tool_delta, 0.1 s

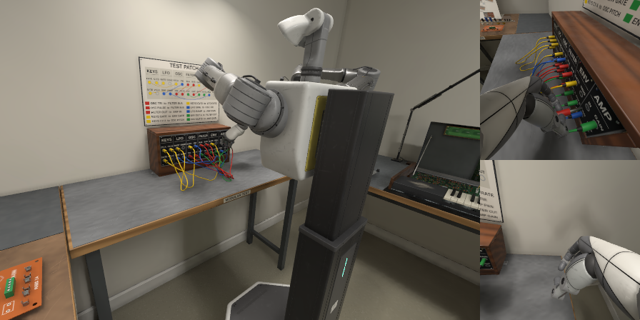R 218 117 1305, -26 96 -6, -21 0 98, 5, tips 17 35 123, 19 66 123, 7 47 80, -11 44 71. L -56 318 1208, -17 82 55, 71 -29 65, 0, tips 18 -40 122, 19 -62 123, 7 -48 67, -11 -46 60. Base. Camera 451, 2 32 95, 100 -6 0

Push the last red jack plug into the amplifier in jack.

R500500500500500500501t500500500i500500500m500500500r500500500 L507501505500500499501t503473486i505524485m500500500r500501500 B500500500
